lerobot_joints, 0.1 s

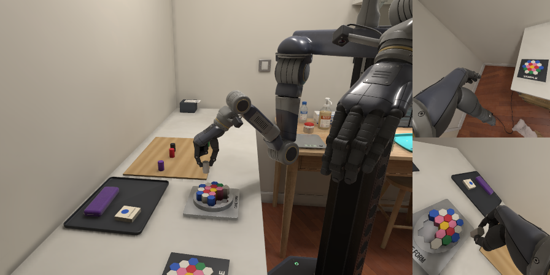R joints -15 11 24 122 -16 -96 13, 427 -283 111, 0 0 -100, 87 -50 0, 8, tips 15 30 124, 16 62 125, 6 45 63, -10 42 56, -22 42 51. L joints 44 88 -52 89 62 -98 33, 559 240 353, 0 0 -100, -100 0 0, 96, tips 15 12 123, 21 -106 124, 4 -106 125, -13 -107 122, -28 -104 102. Torso joints 601. Base. Camera 957 401 522, -58 -74 -34, -79 62 -1
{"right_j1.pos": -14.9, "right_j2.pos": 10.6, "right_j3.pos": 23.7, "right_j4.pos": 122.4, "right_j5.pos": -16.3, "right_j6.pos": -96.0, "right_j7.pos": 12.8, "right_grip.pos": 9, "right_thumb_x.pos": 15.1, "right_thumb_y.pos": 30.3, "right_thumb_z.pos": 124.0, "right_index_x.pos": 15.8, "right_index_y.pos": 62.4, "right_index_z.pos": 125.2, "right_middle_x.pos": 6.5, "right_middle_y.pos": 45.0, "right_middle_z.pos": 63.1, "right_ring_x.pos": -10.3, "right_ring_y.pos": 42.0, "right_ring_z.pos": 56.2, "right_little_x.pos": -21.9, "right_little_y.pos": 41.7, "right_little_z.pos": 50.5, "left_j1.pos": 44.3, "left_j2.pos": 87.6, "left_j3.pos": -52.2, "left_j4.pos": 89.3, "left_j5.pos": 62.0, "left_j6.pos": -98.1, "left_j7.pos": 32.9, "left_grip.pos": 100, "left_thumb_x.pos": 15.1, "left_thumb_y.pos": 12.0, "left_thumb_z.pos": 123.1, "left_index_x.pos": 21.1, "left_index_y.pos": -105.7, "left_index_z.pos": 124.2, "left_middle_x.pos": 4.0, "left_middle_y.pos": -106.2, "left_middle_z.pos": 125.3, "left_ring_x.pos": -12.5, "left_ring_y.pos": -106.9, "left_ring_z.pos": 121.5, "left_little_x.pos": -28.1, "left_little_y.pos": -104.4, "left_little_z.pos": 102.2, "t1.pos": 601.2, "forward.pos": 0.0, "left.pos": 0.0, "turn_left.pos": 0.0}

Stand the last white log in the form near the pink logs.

{"right_j1.pos": -20.0, "right_j2.pos": 10.9, "right_j3.pos": 19.1, "right_j4.pos": 121.6, "right_j5.pos": -17.4, "right_j6.pos": -96.7, "right_j7.pos": 16.0, "right_grip.pos": 0, "right_thumb_x.pos": 15.4, "right_thumb_y.pos": 40.0, "right_thumb_z.pos": 121.7, "right_index_x.pos": 17.0, "right_index_y.pos": 52.0, "right_index_z.pos": 122.0, "right_middle_x.pos": 6.4, "right_middle_y.pos": 45.1, "right_middle_z.pos": 63.1, "right_ring_x.pos": -10.5, "right_ring_y.pos": 42.2, "right_ring_z.pos": 56.1, "right_little_x.pos": -21.5, "right_little_y.pos": 41.7, "right_little_z.pos": 50.4, "left_j1.pos": 44.3, "left_j2.pos": 87.6, "left_j3.pos": -52.2, "left_j4.pos": 89.3, "left_j5.pos": 62.0, "left_j6.pos": -98.0, "left_j7.pos": 32.9, "left_grip.pos": 100, "left_thumb_x.pos": 15.1, "left_thumb_y.pos": 12.0, "left_thumb_z.pos": 123.1, "left_index_x.pos": 21.1, "left_index_y.pos": -105.7, "left_index_z.pos": 124.2, "left_middle_x.pos": 4.0, "left_middle_y.pos": -106.2, "left_middle_z.pos": 125.3, "left_ring_x.pos": -12.5, "left_ring_y.pos": -106.9, "left_ring_z.pos": 121.5, "left_little_x.pos": -28.1, "left_little_y.pos": -104.4, "left_little_z.pos": 102.2, "t1.pos": 601.2, "forward.pos": 0.0, "left.pos": 0.1, "turn_left.pos": 0.0}
